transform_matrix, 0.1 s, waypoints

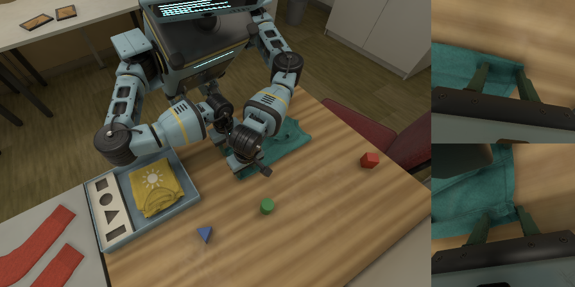R 445 -96 768, 17 8 -98, -8 -99 -10, 51. L 549 -102 769, -3 9 -100, -5 -99 -8, 51. Base. Camera 813 -334 1456, -51 25 -83, 52 85 -6
right matrix: 0.982 -0.081 0.168 0.445 -0.096 -0.992 0.084 -0.096 0.160 -0.099 -0.982 0.768; gripper: 0.051
left matrix: 0.998 -0.053 -0.031 0.549 -0.050 -0.995 0.086 -0.102 -0.035 -0.085 -0.996 0.769; gripper: 0.051
base: 0.000 0.000 0.000

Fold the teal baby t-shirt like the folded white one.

right matrix: 0.983 -0.079 0.167 0.445 -0.093 -0.993 0.075 -0.096 0.160 -0.089 -0.983 0.767
left matrix: 0.998 -0.054 -0.036 0.548 -0.050 -0.995 0.087 -0.096 -0.041 -0.085 -0.996 0.765
